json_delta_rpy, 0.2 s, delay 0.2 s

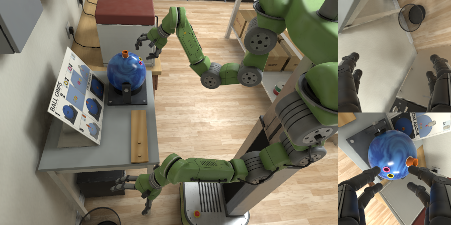R 524 -375 294, 53 -22 -82, 76 -31 57, 50, tips 18 -33 147, 18 33 147, -18 33 147, -18 -33 147. L 539 259 90, 57 8 -82, -77 41 -49, 126, tips 18 74 147, 18 -74 147, -18 -74 147, -18 74 147. Camera 475 542 933, -8 -64 -77, -100 2 9

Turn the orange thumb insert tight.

{"done": true}
